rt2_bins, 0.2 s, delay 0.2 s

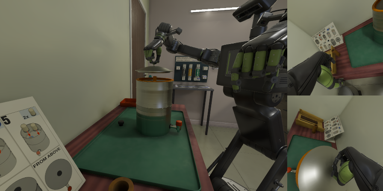R 517 -151 363, 1 0 -100, 87 49 1, 0, tips 17 37 107, 19 52 109, 7 45 63, -10 43 56, -22 42 51. L 444 296 315, 0 0 -100, -98 18 0, 40, tips 15 -9 124, 14 -85 126, 6 -43 74, -10 -40 66, -21 -39 60. Base. Camera 766 503 359, -28 -93 -23, -96 28 1

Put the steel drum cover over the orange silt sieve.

0 127 128 128 127 129 129 255 128 128 128 128 128 128 128 128 128 128 128 128 128 128 128 128 128 128 128 128 128 150 128 128 128 128 128 128 128 128 128 128 128 128 128 128 128 128 128 128
